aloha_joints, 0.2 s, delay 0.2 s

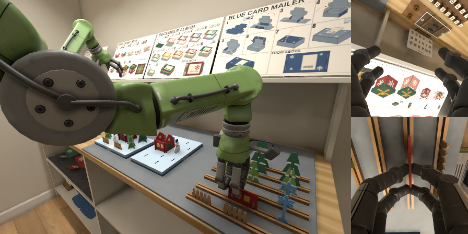R joints 21 -12 42 63 143 114 -58, 444 -332 54, 0 0 -100, -100 1 0, 0, tips 18 -5 146, 18 7 147, -18 4 145, -18 -5 145. L joints 23 14 26 97 40 -118 -39, 609 423 345, 59 25 -77, -52 84 -12, 85, tips 18 50 147, 18 -51 146, -18 -51 146, -18 51 146. Torso joints 831. Base. Camera 85 -446 348, 75 61 -27, 62 -78 -5
[0.403, 0.238, 0.447, 1.684, 0.691, -2.062, -0.683, 0.67, 0.018, 0.050, 0.147, 0.018, -0.051, 0.146, -0.018, -0.051, 0.146, -0.018, 0.051, 0.146, 0.358, -0.216, 0.738, 1.104, 2.488, 1.992, -1.008, 0.00, 0.018, -0.005, 0.146, 0.018, 0.007, 0.147, -0.018, 0.004, 0.145, -0.018, -0.005, 0.145, 0.831, 0.000, 0.000, 0.000]

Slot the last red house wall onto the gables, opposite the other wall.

[0.403, 0.238, 0.447, 1.685, 0.691, -2.062, -0.683, 0.67, 0.018, 0.050, 0.147, 0.018, -0.051, 0.146, -0.018, -0.051, 0.146, -0.018, 0.051, 0.146, 0.340, -0.294, 0.933, 1.158, 2.335, 2.252, -1.143, 0.00, 0.018, 0.026, 0.124, 0.018, -0.037, 0.110, -0.018, -0.037, 0.112, -0.018, 0.035, 0.113, 0.831, 0.000, 0.000, 0.000]
